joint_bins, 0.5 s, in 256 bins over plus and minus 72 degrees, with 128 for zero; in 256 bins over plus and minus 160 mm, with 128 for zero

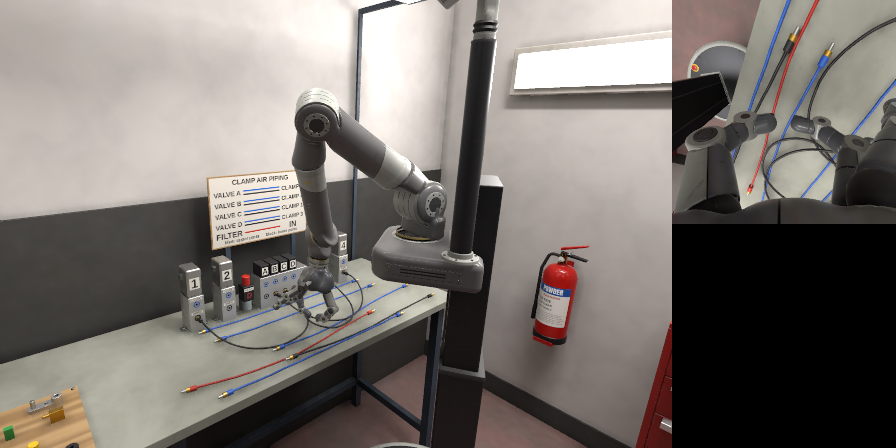R joints -46 49 -37 145 103 38 -93, 362 57 95, 7 8 -99, 98 -18 5, 17, tips 0 -21 158, 30 124 157, 0 19 160, -30 122 160. Torso joints 989. Base. Camera -36 1106 720, 29 -92 -27, -95 -30 2

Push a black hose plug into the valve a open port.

125 122 131 128 146 142 131 28 128 128 128 128 128 128 128 128 128 128 128 128 128 128 128 128
